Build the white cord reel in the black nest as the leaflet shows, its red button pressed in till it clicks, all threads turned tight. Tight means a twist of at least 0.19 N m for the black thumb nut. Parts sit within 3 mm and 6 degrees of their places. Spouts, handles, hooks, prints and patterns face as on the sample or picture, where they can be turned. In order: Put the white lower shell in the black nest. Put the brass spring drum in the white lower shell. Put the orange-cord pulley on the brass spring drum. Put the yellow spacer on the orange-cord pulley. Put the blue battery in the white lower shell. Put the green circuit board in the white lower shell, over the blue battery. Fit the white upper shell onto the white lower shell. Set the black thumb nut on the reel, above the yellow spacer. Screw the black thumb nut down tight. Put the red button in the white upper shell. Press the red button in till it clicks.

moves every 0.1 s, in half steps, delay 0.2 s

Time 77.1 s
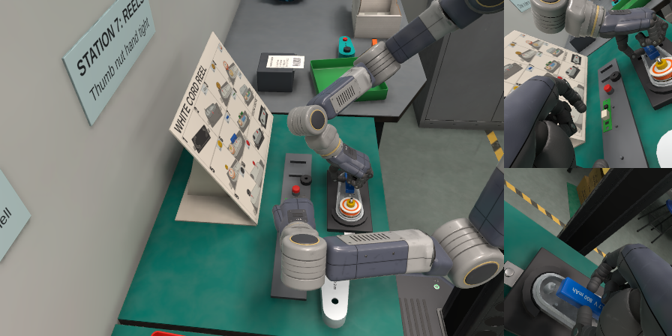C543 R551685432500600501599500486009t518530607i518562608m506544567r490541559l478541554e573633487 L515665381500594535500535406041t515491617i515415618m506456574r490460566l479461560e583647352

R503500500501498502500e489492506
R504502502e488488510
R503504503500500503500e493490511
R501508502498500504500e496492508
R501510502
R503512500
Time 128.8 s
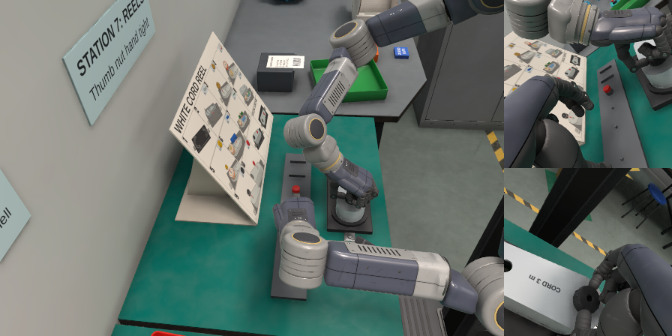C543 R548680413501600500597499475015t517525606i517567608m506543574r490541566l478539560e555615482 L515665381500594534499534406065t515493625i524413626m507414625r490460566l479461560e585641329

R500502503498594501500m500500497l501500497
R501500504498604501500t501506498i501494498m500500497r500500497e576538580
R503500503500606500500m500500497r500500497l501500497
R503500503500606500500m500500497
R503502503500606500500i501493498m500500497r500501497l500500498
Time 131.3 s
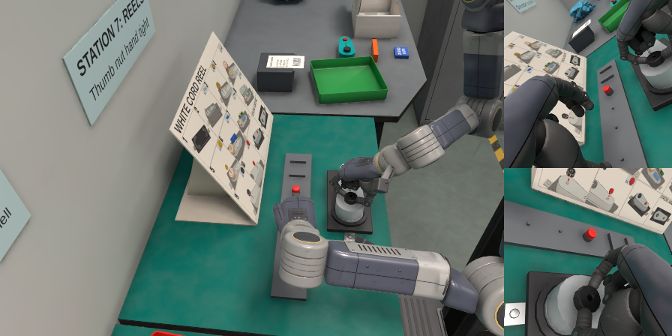C543 R548680414500600500421500562014t517527606i518567608m507545563r490543556l478541551e626650449 L515665382500594534499534406065t515493625i524413626m507414625r490460566l479461560e585641329

R503500500500498500500t500499500i500501500l500499500
R501500502500484500500t500498500i500502500l500499500
R501500502500464500500t500496500i500503500
R500500503500434500500t500496500i500504500
R501500504500410500500m500500501r500500501l501500501
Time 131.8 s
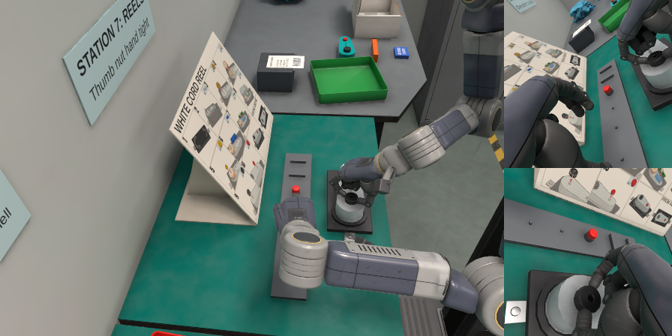C543 R548680414500600500418500558015t517526606i518568608m507545563r490543556l478541551e626650451 L515665381500594534499534406065t515493625i524413626m507414625r490460566l479461560e585641329

R500498503500398500500m500499506r500499504l501500503e446494645
R500498503499394498500i499501500m500498507r500497505l501499503
R503500500499392498500m500499507r500498506l501499505e459470611
R502500499499394498500m500500505r500499503l500499503
R502500499499396498500m500501504r500500502l500500503
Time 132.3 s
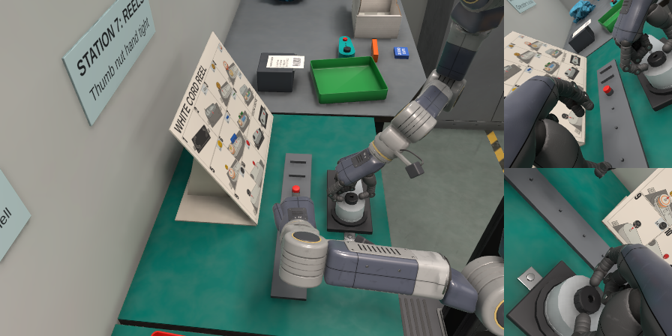C543 R548681414500600501402500480021t517522606i517572608m507543568r490541559l478540553e615650483 L515665382500594534499534406065t515493625i524413626m507414625r490460566l479461560e585641329

R502498499497398500500r500500502l500500502
R500498500497398500500
R498498501497400500500r500500502l500500502
R499498498497398500500r500500502e392434510
R500498497497396500500
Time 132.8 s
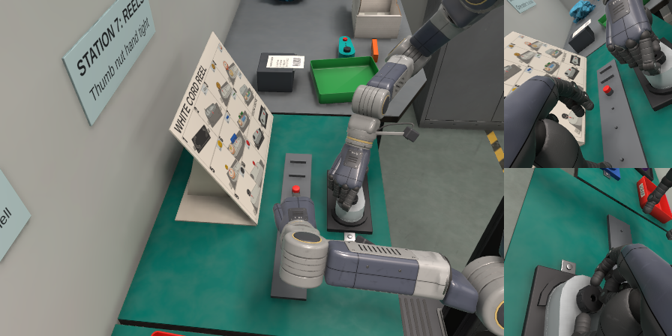C543 R548681414500600501453501412021t517522606i517572608m507544574r490540564l478540558e595636505 L515665382500594534499534406065t515493625i524413626m507414625r490460566l479461560e585641329

R502498496497396500500l501499501
R503498497499394498500
R504498499500394500500
R504498499498394501500t500501500i500499500e423460418
R504498499497410500500t501505500i501495500
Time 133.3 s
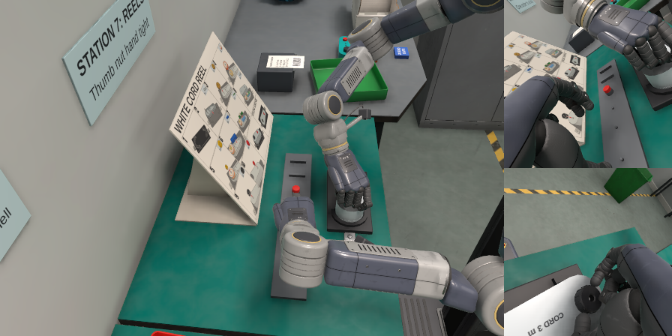C543 R548681413500600500547500412021t517522606i517572608m507544574r490540566l479539560e568622499 L515665382500594534499534406065t515493625i524413626m507414625r490460566l479461560e585641329

R504498499500434500500
R504500502500460500500t500504500i501495500
Rt499497500i500495500
R503500503500510500500t499499499i500498499l500500499
R501500502501532502500t499502499i500497498m500500499r500500498l500501498e513506525
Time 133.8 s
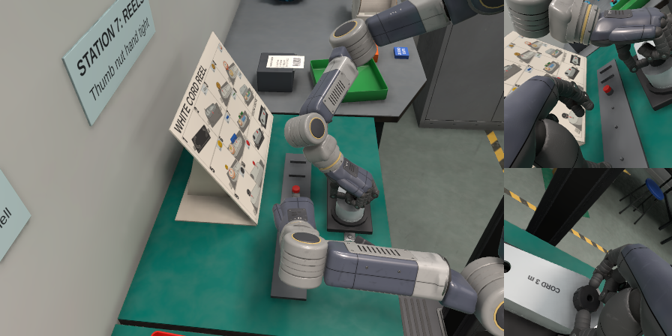C543 R548680413500600500597500474015t518525607i517568608m507544574r490540566l479539560e555615482 L515665381500594534499534406065t515493625i524413626m507414625r490460566l479461560e585641329

R500502503501560502500t500506498i501496497m500500497r500500497l501500497
R500502503500586500500r500500497l501500497e549528573
R501500504500602500500t501506498i501494498m500500497r500500497l501500497
R501500504500606500500i501494499m500500497r500500497
R503500503498606501500m500500497r500500497l500500498e586536564
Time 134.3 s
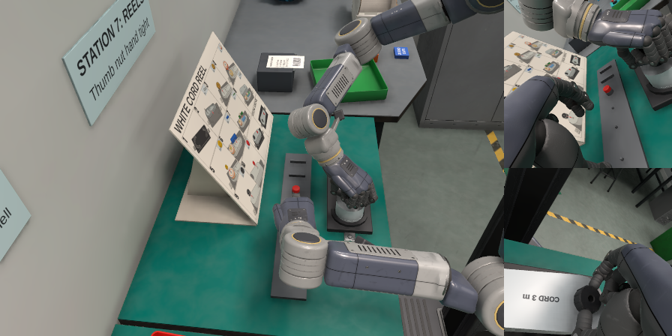C543 R548681413500600501584500445014t517526606i518566607m507544572r490540564l479539558e561619492 L515665381500594534499534406065t515493625i524413626m507414625r490460566l479461560e585641329

R503500503500606500500m500500497r500500497l500500498
R504502502500604500500m500500497l500500498
R504502502500602500500
R504502502500600500500m500500497r499501498l500501498
R504502502500600500500
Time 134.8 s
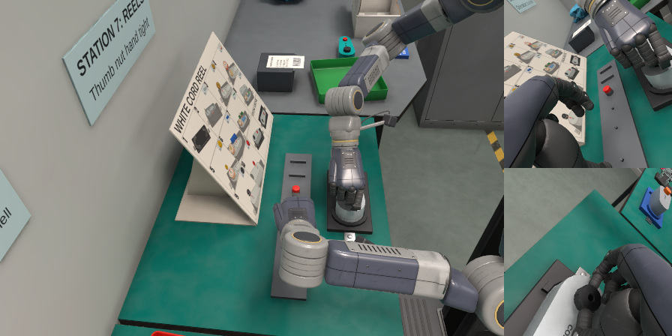C543 R548681414500600500490500400013t517527606i518567608m507544567r491540559l479539554e584629507 L515665382500594534499534406065t515493625i524413626m507414625r490460566l479461560e585641329

R504502502503602500500
R504502502503606500500t502504499m500501498r500502499l500501499
R503500500503606500500
R503500500502606499500
R504502502502606499500
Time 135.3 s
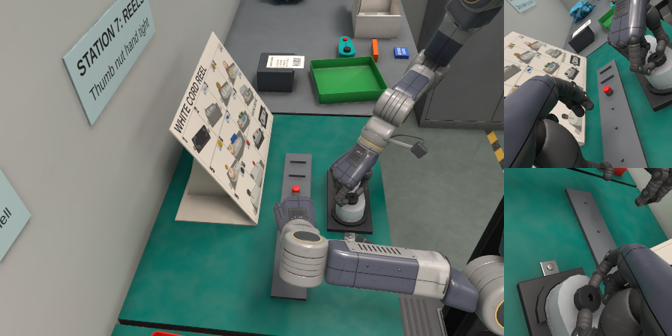C543 R548681414500600499413500451013t517527606i518567608m507544563r490541557l479541552e611646493 L515665382500594534499534406065t515493625i524413626m507414625r490460566l479461560e585641329

R507504502504606499500
R507504499504596499500e552498349
R507502499503574497500
R506502501502546499500
R506502501502520499500
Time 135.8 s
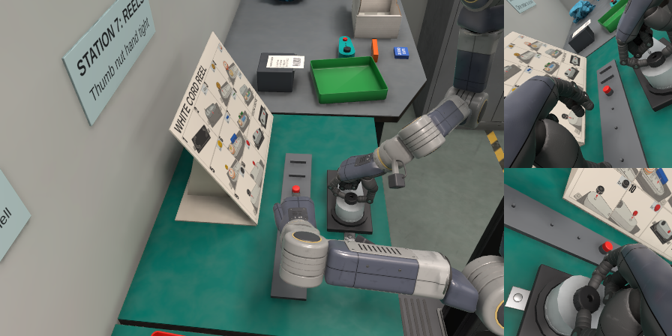C543 R548680414500600499410500544014t517526607i518566608m507545562r490542556l478541551e625651458 L515665382500594534499534406065t515493625i524413626m507414625r490460566l479461560e585641329

hold
R507504502
hold
hold
hold
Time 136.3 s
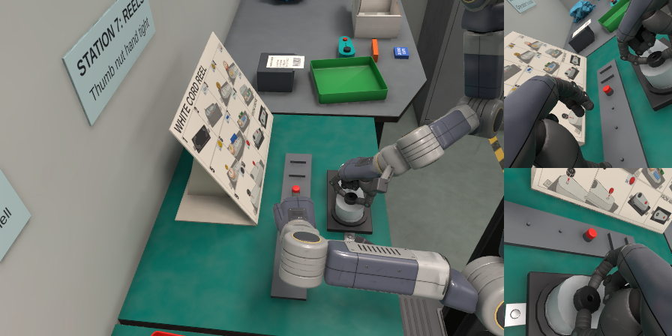C543 R548680414500600499422500562014t517526607i518566608m507545562r490542556l478541551e627649449 L515665382500594534499534406065t515493625i524413626m507414625r490460566l479461560e585641329

Rt501503499i500496499
R501500502500496500500t500501500i500499500
R501500502500480500500t500498500i500501500
R501500502500458500500t500497500i500503500
R500500503500430500500t500495501i500503500
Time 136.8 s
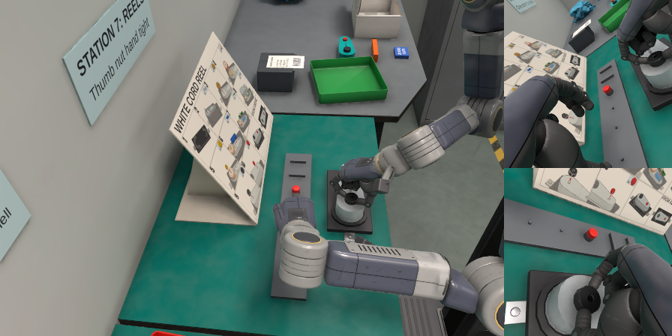C543 R548680414500600500419500559015t517526607i517567608m507545562r490542556l478541551e627649449 L515665381500594534499534406065t515493625i524413626m507414625r490460566l479461560e585641329

R500500503500406500500t499496500i500504500
R500500503500396500500t500498499m500499503r500499502l500499501e443490648
R501498502500394500500t500500499i500502499m500498507r500497503l501497503
R503500500499394498500m500498507r500499506l500499505
R502500499499394498500m500500506r500500504l500499504
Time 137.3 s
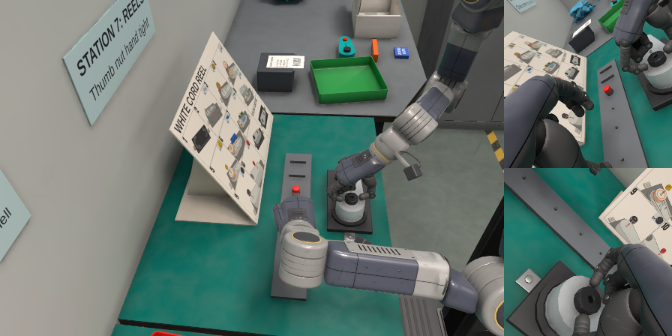C543 R548681414500600501401500486022t517521607i517572608m507544564r490541557l478540552e617651478 L515665382500594534499534406065t515493625i524413626m507414625r490460566l479461560e585641329

R502498499497396500500m500501505r500499503l501499503
R500498500497398500500i499500500r500500502l501500502e404436576
R500498500497400500500m500500503r500500502l501500502
R499498498497400500500r500500502e387426533
R499498498500398500500r500500502l500500502
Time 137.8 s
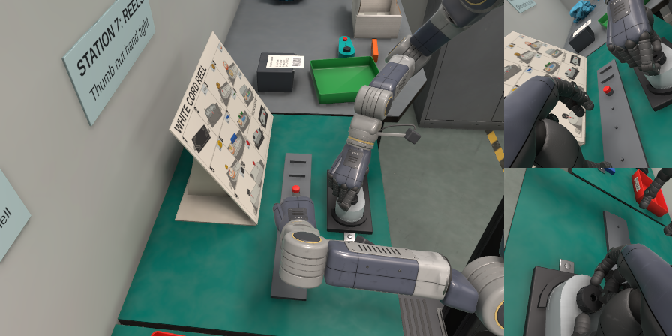C543 R548681414500600501457501410022t517521606i517572607m507544573r490540563l479539557e598638503 L515665382500594534499534406065t515493625i524413626m507414625r490460566l479461560e585641329

R500498497500396500500r500500502
R503498497497394500500
R503498497496394498500
R504498499499394498500
R504498499500396500500t499503500i500498500e429462413
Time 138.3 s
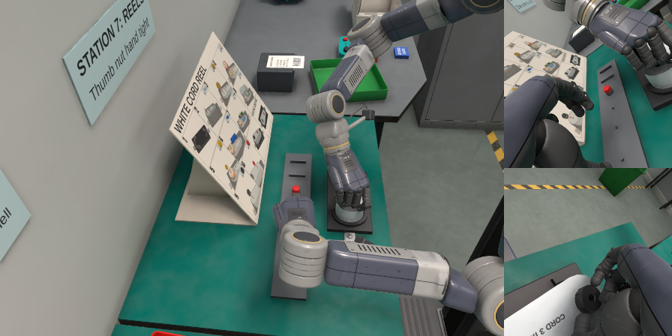C543 R548681413499600501551501414021t517521606i517572608m507543574r490540566l479539560e570622502 L515665382500594534499534406065t515493625i524413626m507414625r490460566l479461560e585641329

R504498499500414500500t500505500i501495500
R504500499500438500500
R504500502500466500500i501495500
R503500503500490500500t499497500i500495500
R503500503500516500500t499498500i499500500
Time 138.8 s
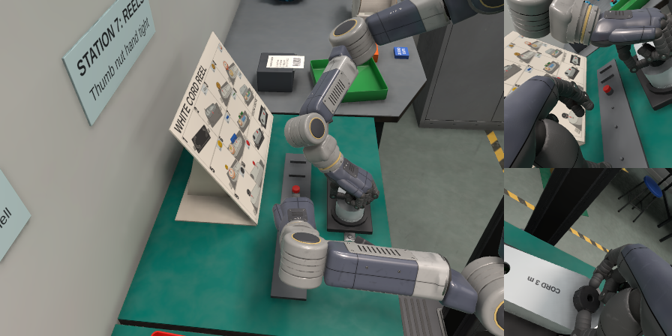C543 R548681413500600500596500474015t517525607i517568608m507543574r490540566l479539560e555615483 L515665381500594534499534406065t515493625i524413626m507414625r490460566l479461560e585641329

R501500502500538500500t500501499i500499499m500500499r500500499e514508533
R500502503498564501500t500505498i500497498m500500497r500500497l500501498
R500502503498590501500t501506498i501495498l501500497
R501500504500604500500i501495498m500500497r500500497l501501497e570534582
R501500504500606500500t501505499i501493498m500500497r500500497l501501497
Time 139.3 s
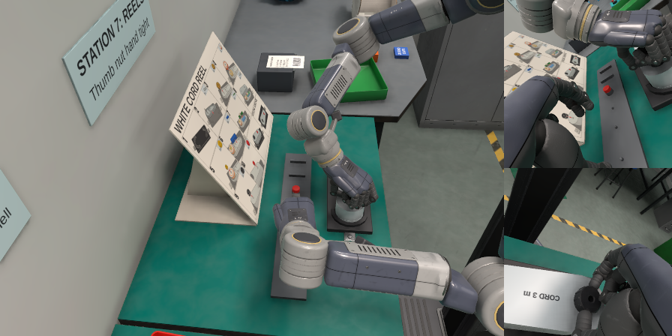C543 R548681413500600500582500443014t517526606i517566607m507543572r490540564l479539558e558617489 L515665381500594534499534406065t515493625i524413626m507414625r490460566l479461560e585641329

R503500503500606500500m500500497r500500497
R503500503500606500500m500500497r500500497l500500498
R503502503500602500500m500500497r500500497l500500498
R504502502500598500500
R504502502502596499500m500500497r500501498l500501498
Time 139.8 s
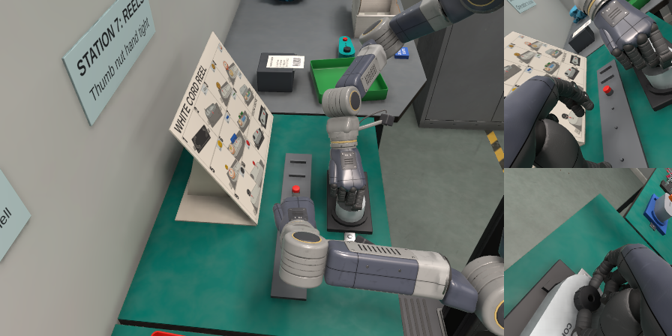C543 R548681414500600500496500400013t517526606i517566607m507543568r491540560l479540554e580626507 L515665382500594534499534406065t515493625i524413626m507414625r490460566l479461560e585641329

R504502502502596499500
R504502502503598500500
R504502502503602500500t500504498m500501498r499501499l500501499
R504500502503606500500
R504500502503606500500
